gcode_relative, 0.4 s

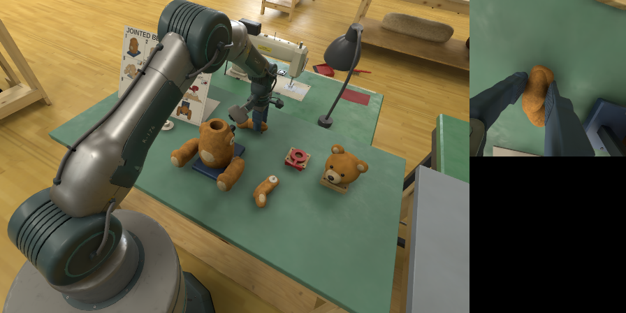R 652 -290 895, 6 -6 -100, -94 33 -8, 36. Base. Camera -94 -281 1551, 65 6 -75, 17 -98 6

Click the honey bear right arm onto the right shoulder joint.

G91 G1 X-1.6 Y3.7 Z13.6 A0.1 B0.1 C0.2 S26.8
